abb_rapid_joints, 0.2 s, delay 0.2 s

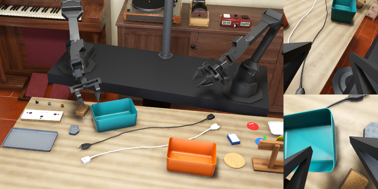R joints 26 13 107 24 33 148, 475 -222 116, 34 40 -85, 66 -74 -9, 59. L joints 43 -34 154 65 11 101, 262 236 177, 48 -67 -56, -85 -51 -11, 60. Camera 1724 316 1137, -79 -19 -58, -25 97 2
T_ROB_R: MoveAbsJ [25.6,12.7,107.4,23.9,32.6,148.0], vmax, fine, tool0;
T_ROB_R: g_MoveTo 59.3;
T_ROB_L: MoveAbsJ [42.6,-33.6,153.8,64.8,11.0,101.2], vmax, fine, tool0;
T_ROB_L: g_MoveTo 60.4;

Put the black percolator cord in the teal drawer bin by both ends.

T_ROB_R: MoveAbsJ [20.8,19.6,94.3,32.1,43.0,118.7], vmax, fine, tool0;
T_ROB_L: MoveAbsJ [36.8,-33.1,154.4,49.8,15.6,117.1], vmax, fine, tool0;
